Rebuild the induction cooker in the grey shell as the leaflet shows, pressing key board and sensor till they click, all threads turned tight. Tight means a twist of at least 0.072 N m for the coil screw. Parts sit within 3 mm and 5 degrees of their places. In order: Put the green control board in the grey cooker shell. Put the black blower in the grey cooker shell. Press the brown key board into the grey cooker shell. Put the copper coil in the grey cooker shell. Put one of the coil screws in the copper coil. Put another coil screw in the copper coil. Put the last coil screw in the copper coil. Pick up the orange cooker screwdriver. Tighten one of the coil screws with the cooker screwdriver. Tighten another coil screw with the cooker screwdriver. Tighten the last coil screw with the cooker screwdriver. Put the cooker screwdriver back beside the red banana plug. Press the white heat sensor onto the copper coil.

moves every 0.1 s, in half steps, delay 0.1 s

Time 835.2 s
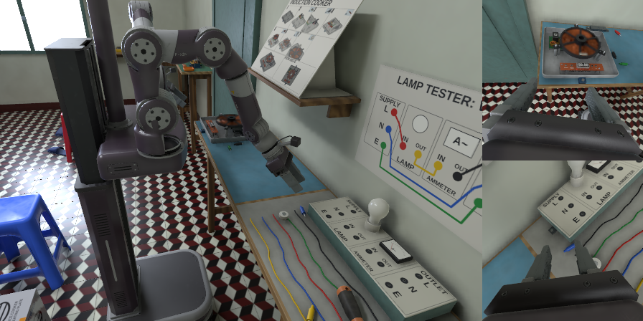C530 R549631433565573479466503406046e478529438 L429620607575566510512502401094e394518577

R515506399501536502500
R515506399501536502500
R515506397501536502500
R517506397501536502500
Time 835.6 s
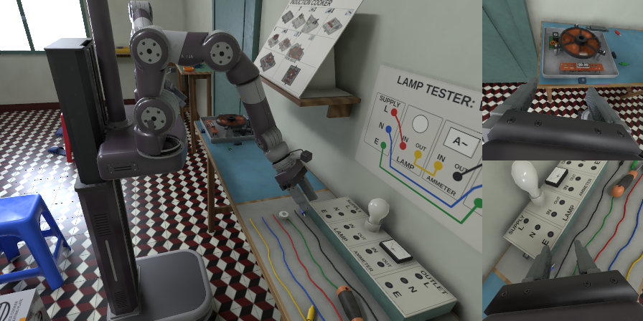C530 R552633412555575464442504419046e485530431 L429620607575566510512502401094e394518577

R515506399501534502500
R514504400501534502500
R514504400501536502500
R514506402501536502500
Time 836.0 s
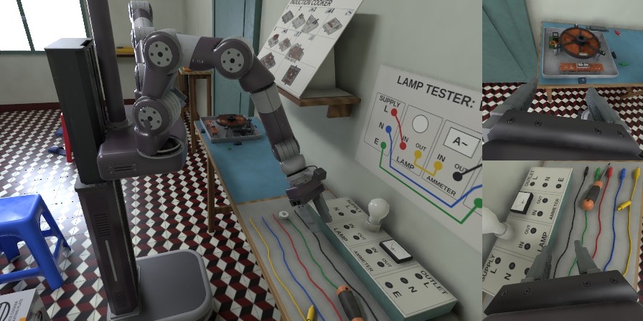C530 R555634390543576452423503437046e493532423 L429620607575566510512502401094e394518577

R514506402501534502500
R514504402501536502500
R514504402501536502500
R514504400501534502500
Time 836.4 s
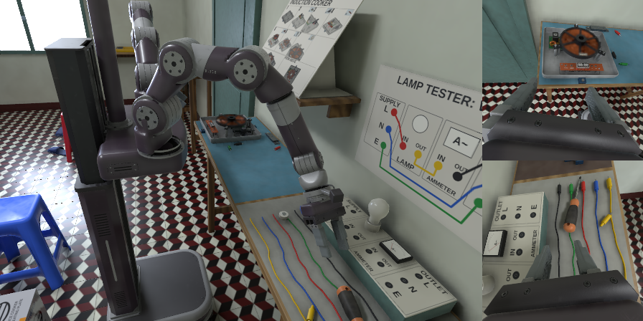C530 R558636368527578443409502459046e502536413 L429620607575566510512502401094e394518577

R513504404501534502500
R511504411501532502500
R511502424501526502500
R506500456500516500500
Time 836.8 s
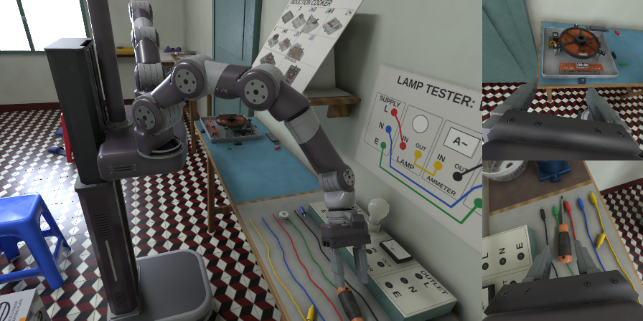C530 R561638348510579440401500484046e508545403 L429620607575566510512502401094e394518577

R501498485
hold
hold
hold
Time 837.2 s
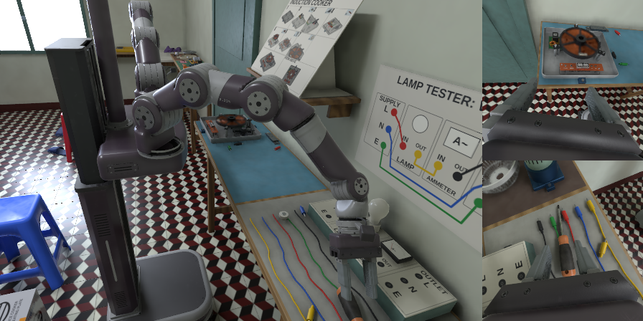C530 R562638342505579439400500491046e510548400 L429620607575566510512502401094e394518577

hold
R500500500
R501500502
hold
hold
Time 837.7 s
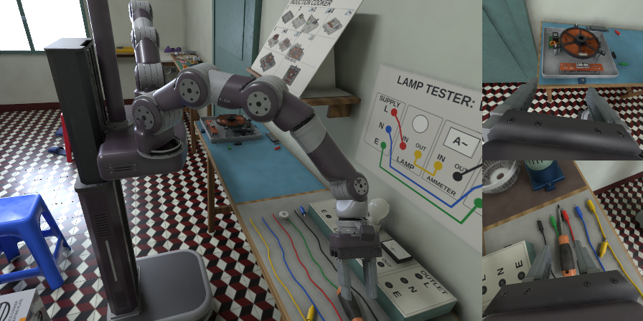C530 R562638342506579439400500491046e510549400 L429620607575566510512502401094e394518577

hold
R497522480
R497546461
R501548460
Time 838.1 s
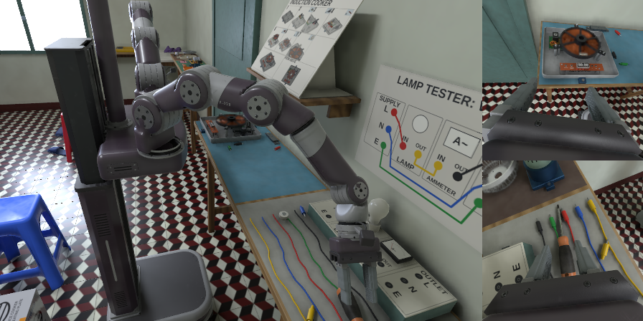C530 R561642339505579439400500491046e510551399 L429620607575566510512502401094e394518577

R501536468
R502528476
R502522482
R500512489
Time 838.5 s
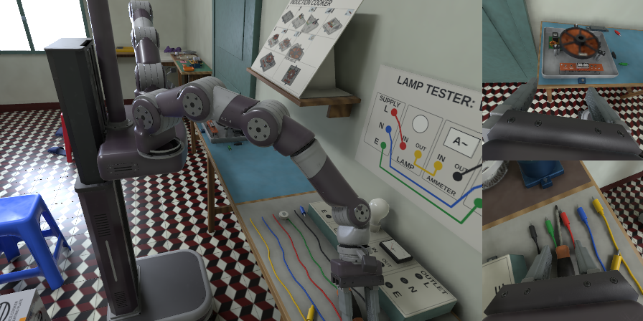C530 R562650333505579439400500491046e511561395 L429620607575566510512502401094e394518577

hold
R499498498
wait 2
R500498500498500501460
R500498500498500501460
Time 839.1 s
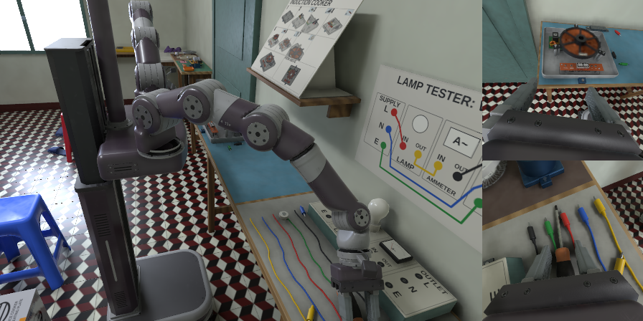C530 R562651332506579439400500491046e511563394 L429620607575566510512502401094e394518577

R498498501500500500460
R497498499502500499490
R497496499500500500490
R500476500500500500490
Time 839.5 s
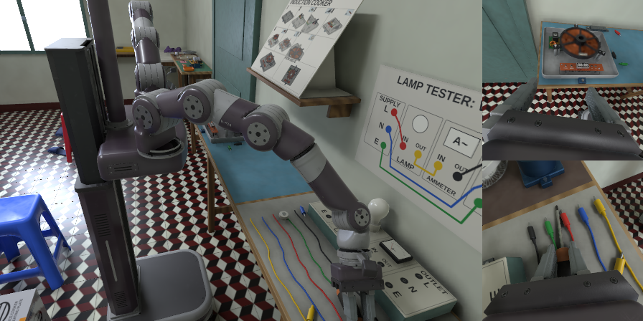C530 R562651332505579439400500491026e511563394 L430620607575566510512502401094e394518577

R500456500
R498448501
R498450501
R498470501500500500500
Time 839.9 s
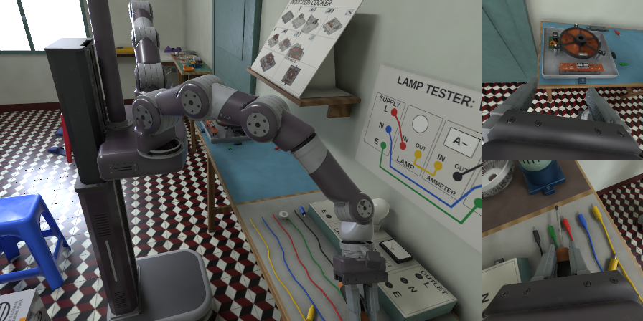C530 R562643332506579439400500491026e510557394 L430620607575566510512502401094e394518577

R497490499
hold
hold
R498496501
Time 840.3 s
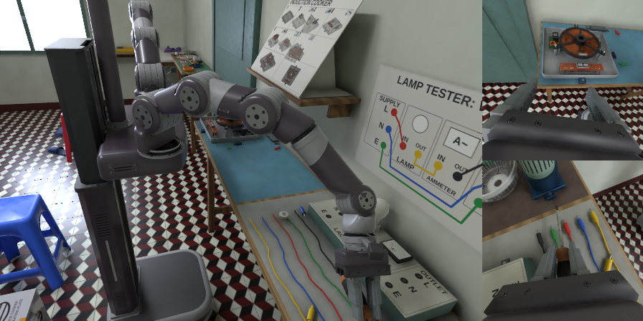C530 R562640332506579439400500491026e509554394 L429620607575566510512502401094e394518577

R498490501e500490500 L498492501e500492500
R498478501e500480500 L498480501e500480500
R500466500e500468500 L497466499e500468500
R500456500e500458500 L497456499e501458497
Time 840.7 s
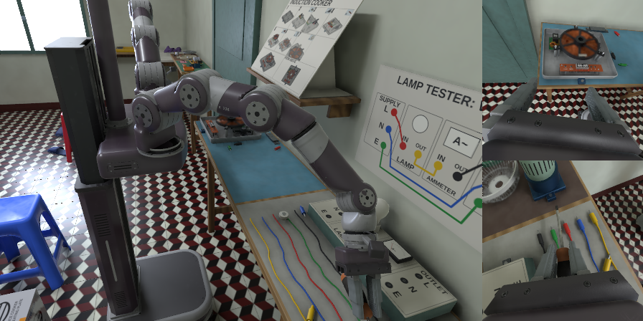C530 R562638332506579439400500491026e509551394 L430618607575566510512502401094e394516577

R497446499e498450501 L500446500e502450493
R497450499e498454501 L500452500e501454497
R498456501e500458500 L497458499e500458500
R498458501e500458500 L498458501e500460500
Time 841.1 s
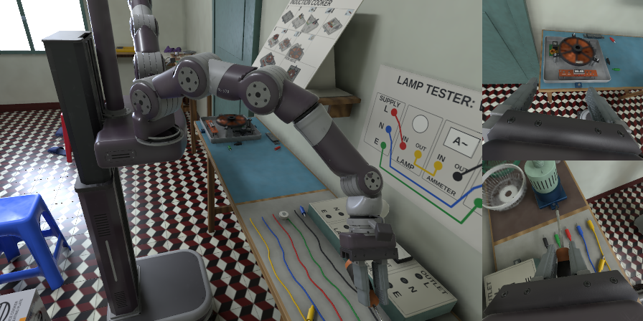C530 R562627332506579439400500491026e509541395 L430607607575566511512502401094e394506576

R500458500e500460500 L498458501e500460500
R499460498e500462500 L498460501e501462502
R498460501e500460500 L497462499e499462503
R498456501e498458501 L499458498e500460500
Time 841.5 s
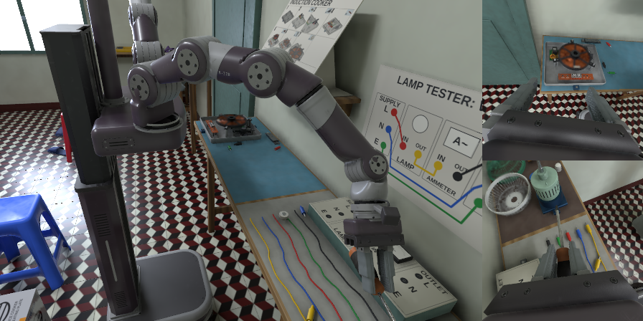C530 R562618332506579439400500491026e509532395 L429598607575566510512502401094e394497576

R498456501e500460500 L500458500e500460500
R497458499e500460500 L498460501e500460500
R497464499e500462500 L498464501e499464503
R500470500e502468499 L498470501e498468507
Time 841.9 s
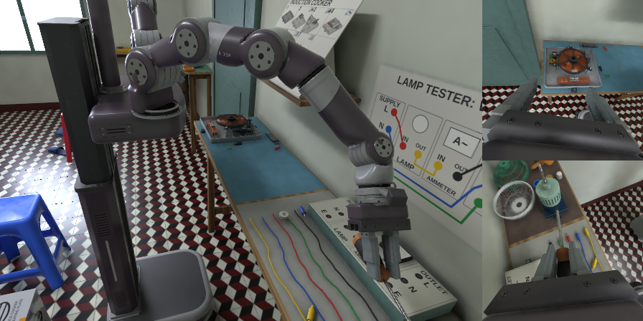C530 R562609332506579439400500491026e509523395 L430589607575566510512502401094e394488576

R500482500 L497484499e498482507
hold
hold
hold
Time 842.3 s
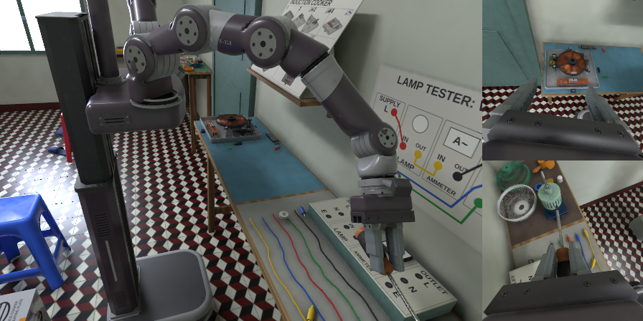C530 R562605332505579439400500491026e510519394 L429585607575566510512502401094e394483577

hold
hold
R482498532501498497500 L518498479511516502500
R466500565505498496500 L537498460523532505500
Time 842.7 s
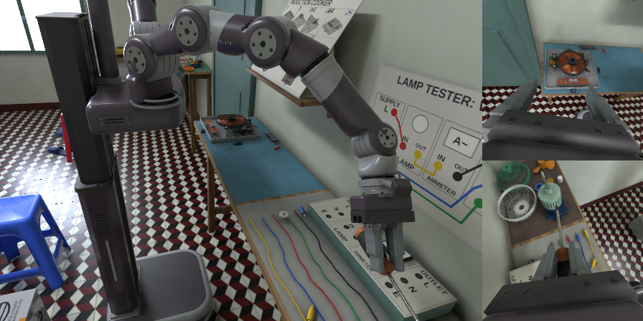C530 R562605333506579439400500491026e510519394 L430585606575566510510503401094e394483577

R457500583509498497500 L545498448527540505500
R454502592511498496500 L548496445529544505500
R452504598514498497500 L550498442529546505500
R452504598518498498500 L550498442531546504500
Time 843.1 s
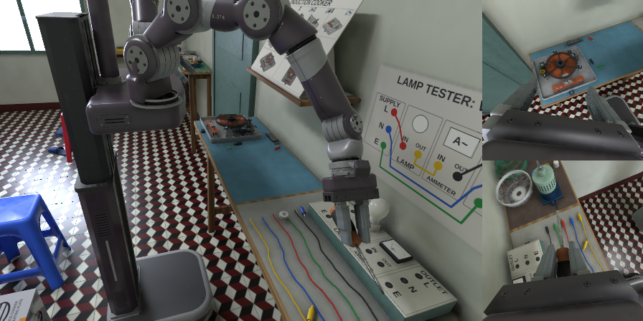C530 R553606351511582444401505488026e506507402 L441585595573568501479525405094e401480575

R452504598523496498500 L546496444531546504500
R452506598525496498500 L545496446531544504500
R450506598527496497500 L543498447530546502500
R450504600529496498500 L542498449528546501500
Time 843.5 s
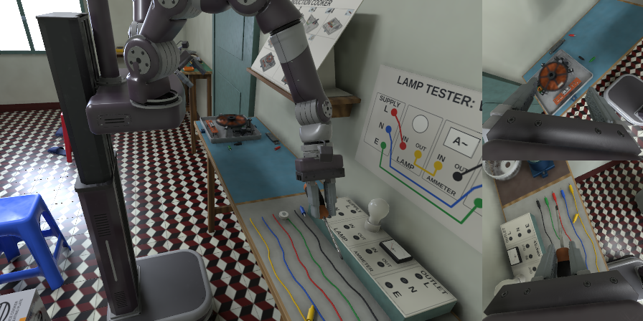C530 R543607373514590458401509487026e500498410 L452585583570571494448544427094e410477572

R450504600532496499500 L540496452527546499500
R450504600534496501500 L539496454529546498500
R450504600536496500500 L537496453529546498500
R451504602535494498500 L537496453528546496500
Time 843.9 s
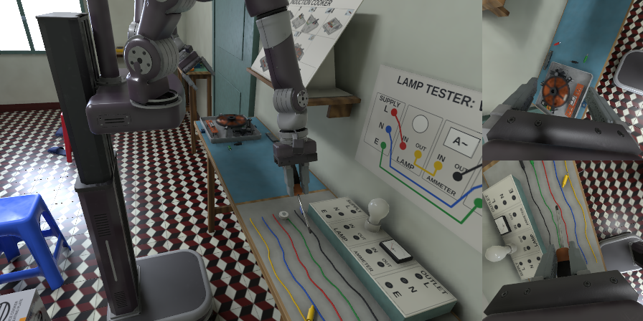C530 R533607395516597480402514487026e495490415 L461585572566574486428557461094e419475568

R451504602535494498500 L535498454528546496500
R451504602535496498500 L532498453528548496500
R449504603535496498500 L532496453528548494500
R447504603535494498500 L530496453527546493500
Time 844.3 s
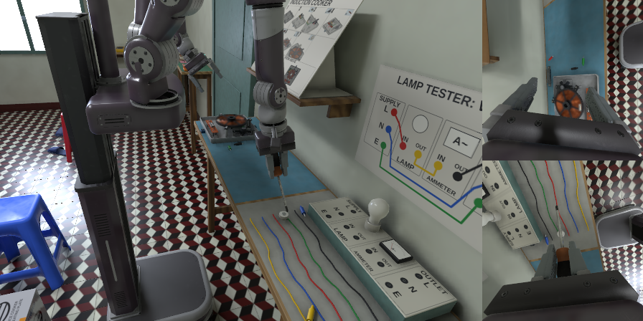C530 R523608418518598505403519487026e497484418 L469584562561577479422563503094e428473562

R447502603535494498500 L528496452525546493500
R448500601535494498500 L527494450525548493500
R453498591532496499500 L526494453525548491500
R460498578528496501500 L525496451525548491500
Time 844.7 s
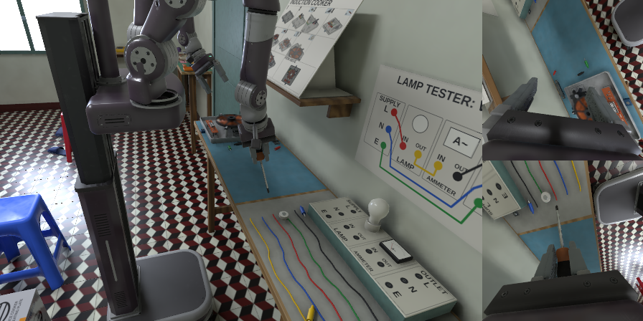C530 R513608440519594530403523489026e499484422 L476584551556579474433561542094e434471554

R476498547517496500500 L524496449524546489500
L524494449524548489500
L524494447524548489500
L523496445523548488500
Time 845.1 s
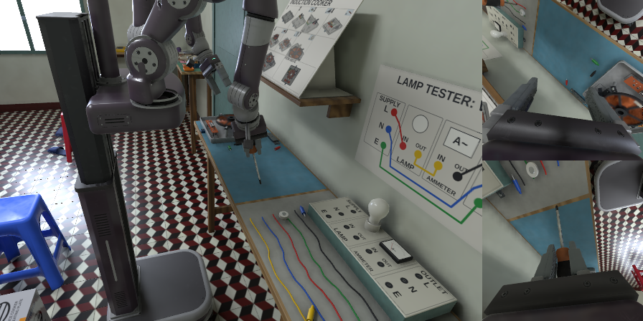C530 R509608448518590539404524489026e501487425 L482583540551580469459554574094e439470546

L521496444523548488500
L519494445521548488500
L519494445521548486500e514496468
L518494443521548486500
